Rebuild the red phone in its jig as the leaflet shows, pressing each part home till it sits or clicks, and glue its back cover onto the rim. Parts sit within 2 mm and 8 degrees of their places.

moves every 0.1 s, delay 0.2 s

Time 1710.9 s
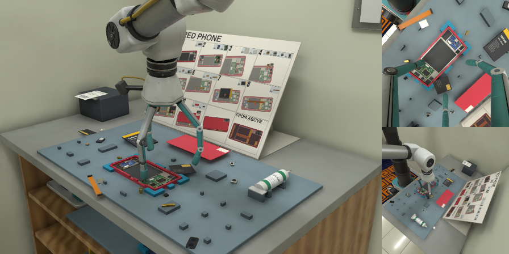C520 R487594446497599512551491585124t500432700i559534700m441535699e515486356

R498503500
R499507500e499501507
R498510501499499501500e499501508
R497510501499496501500e499501510
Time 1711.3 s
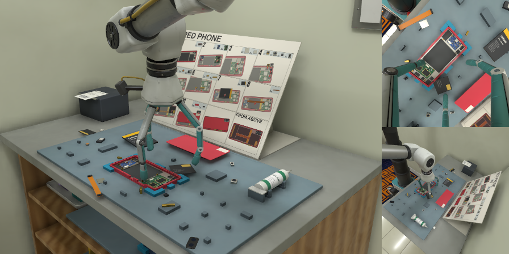C520 R487594446497599512551491585124t500432700i559534700m441535699e515486356

R496509501500495500500
Rt500501500
hold
hold
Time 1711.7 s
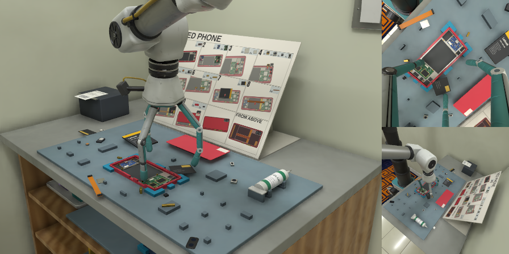C520 R487595447495599510548494588124t500431699i559534700m441535699e515485359

Rt500501501
hold
hold
hold
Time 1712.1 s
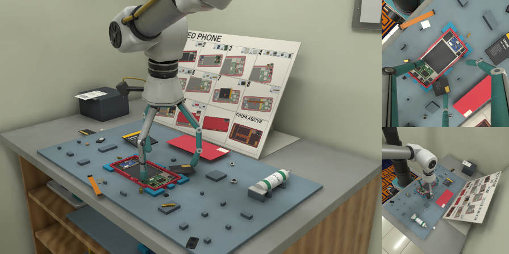C520 R487595447495599509547494588124t500431699i559534700m441535699e515485359

hold
Rt500501502
hold
hold
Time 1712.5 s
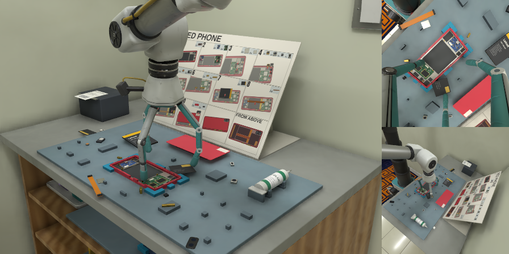C520 R487595447495599509547494588124t500431699i559534700m441535699e515485359

hold
hold
hold
hold
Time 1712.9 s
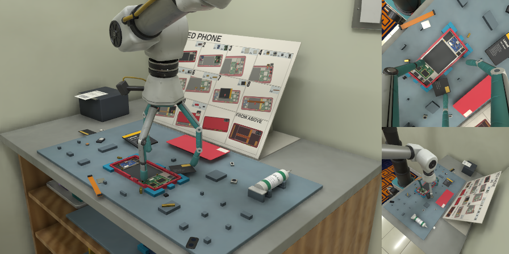C520 R487595447495599509547495588124t500432700i559534700m441535699e515485360

Rt500501500
hold
R499505498503502498500
R500499497503504498500
R500496497503505497500
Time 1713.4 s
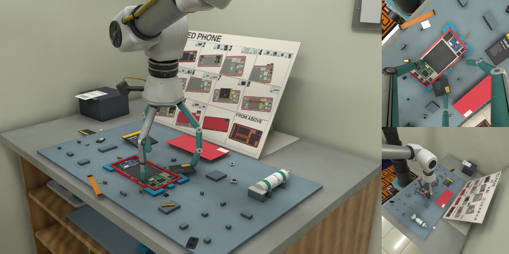C520 R487595447495599509547495588124t500432699i559534700m441535699e515485360

hold
R499498498
Rt500499500
R499503499
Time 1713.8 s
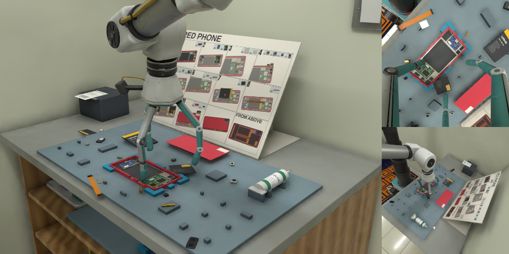C520 R487594446497599511551492586123t500432700i559534700m441535699e515485358

R499507500500500501500
R498509500500499501500
R497510501500496501500
R496509501500495500500
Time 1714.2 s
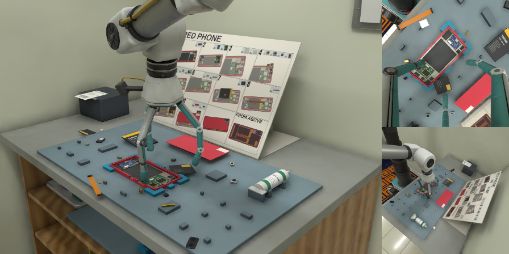C520 R487595446497599511551492586124t500432700i559534700m441535699e515485357

hold
hold
hold
hold
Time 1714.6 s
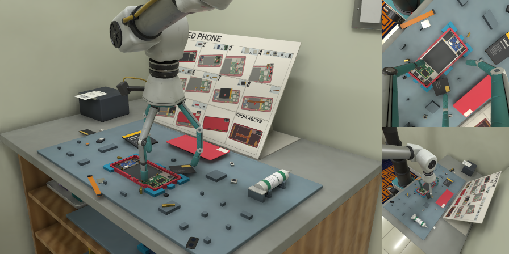C520 R487595447495599509547494588124t500431699i559534700m441535699e515485359

hold
hold
hold
hold
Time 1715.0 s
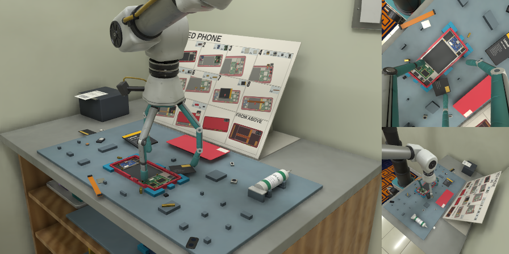C520 R487595447495599509547495588124t500432699i559534700m441535699e515485359

hold
hold
hold
hold
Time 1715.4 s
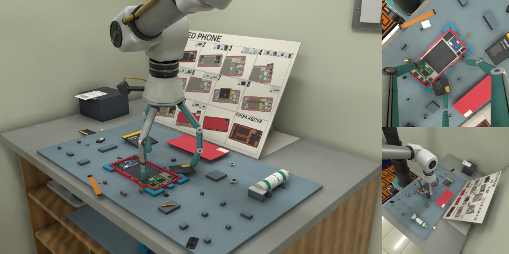C520 R487595447495599509547495588124t500432699i559534700m441535699e515485359

hold
hold
hold
hold
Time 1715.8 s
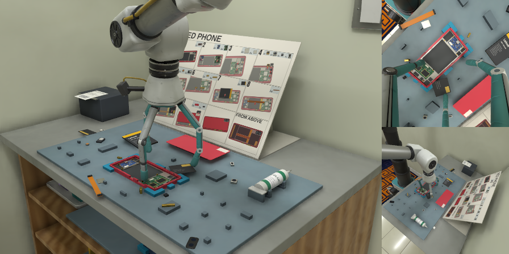C520 R487595447495599509547495588124t500432699i559534700m441535699e515485359

hold
R498504498503502498500
R499499497503504497500
R500496497503505497500
hold
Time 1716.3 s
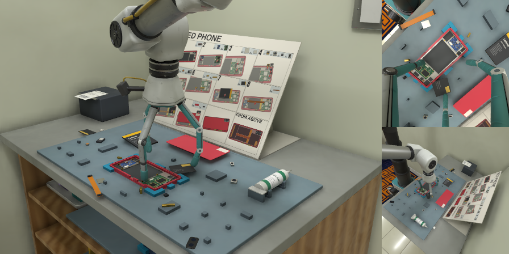C520 R487595446495599509548494588124t500432699i559534700m441535699e515485359

hold
hold
R499502500
R499507500500500501500
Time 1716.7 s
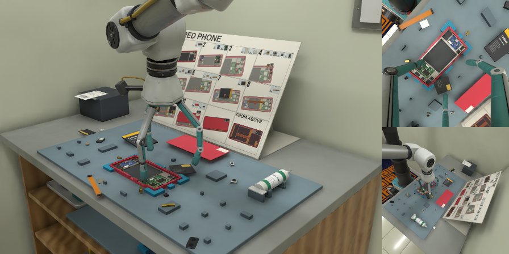C520 R487594446497599511551492586124t500431700i559534700m441535699e515486357

R499509500
hold
hold
hold
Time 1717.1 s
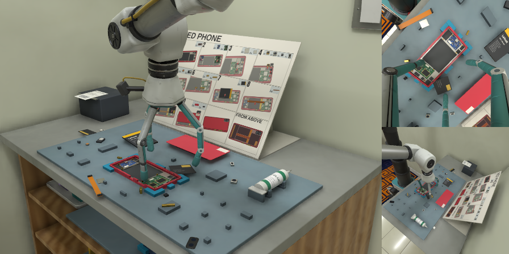C520 R487595446496599511551493586124t500431699i559534700m441535699e515486357

Rt500501500
hold
R497506499
R496506500502498498500
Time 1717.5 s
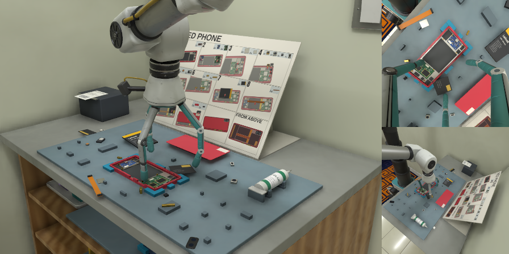C520 R487595446495599510551494586124t500431699i559534700m441535699e514486358

R495507500502496498500
R496507500502496499500t500501501
hold
hold
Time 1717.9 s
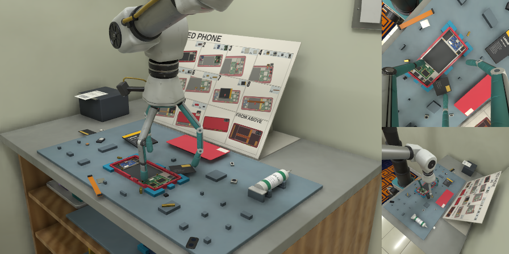C520 R487595446496599510548494587124t500432699i559534700m441535699e514486358

hold
Rt500500501
hold
hold
